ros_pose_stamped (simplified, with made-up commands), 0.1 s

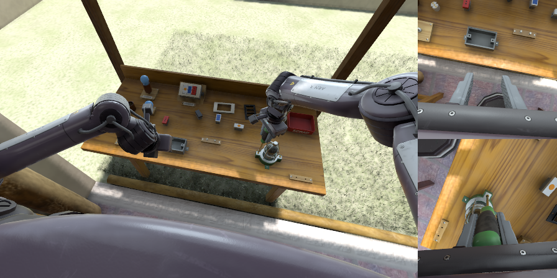R 599 -126 178, 0 0 -100, 83 56 0, 29. L 421 239 274, 42 4 -91, 10 -99 0, 44. Base. Head 11 57. Camera 125 16 843, 52 11 -84, 20 -98 0
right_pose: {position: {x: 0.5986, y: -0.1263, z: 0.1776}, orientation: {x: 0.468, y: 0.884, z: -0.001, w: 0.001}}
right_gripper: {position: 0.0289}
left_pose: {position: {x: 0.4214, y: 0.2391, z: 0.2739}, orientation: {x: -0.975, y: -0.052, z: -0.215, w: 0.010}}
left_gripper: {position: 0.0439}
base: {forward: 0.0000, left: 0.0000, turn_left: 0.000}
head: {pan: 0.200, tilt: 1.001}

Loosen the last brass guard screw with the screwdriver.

right_pose: {position: {x: 0.5988, y: -0.1265, z: 0.1796}, orientation: {x: 0.624, y: 0.781, z: -0.002, w: 0.000}}
right_gripper: {position: 0.0002}
left_pose: {position: {x: 0.4211, y: 0.2392, z: 0.2741}, orientation: {x: -0.975, y: -0.051, z: -0.216, w: 0.010}}
